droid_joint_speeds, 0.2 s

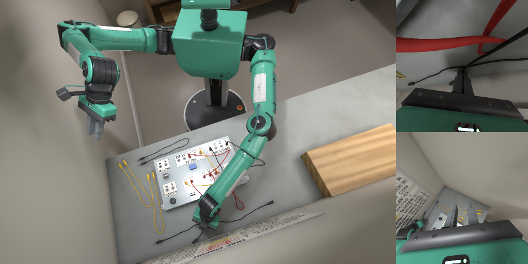R joints 133 37 -101 90 -99 93 70, 674 -254 479, 65 -27 -71, -39 -92 0, 22. L joints 91 8 -116 39 -82 47 -155, 901 120 16, 49 -8 -87, 16 99 0, 2. Torso joints 553. Base. Camera 828 176 1033, -36 -17 -92, -21 97 -10

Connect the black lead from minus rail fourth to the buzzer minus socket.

[0.00, 0.00, 0.00, 0.00, 0.00, 0.00, 0.00, 0.80, 0.00, 0.00, 0.00, 0.00, 0.00, 0.00, 0.00, 1.00, 0.000, 0.000, 0.000, 0.00]
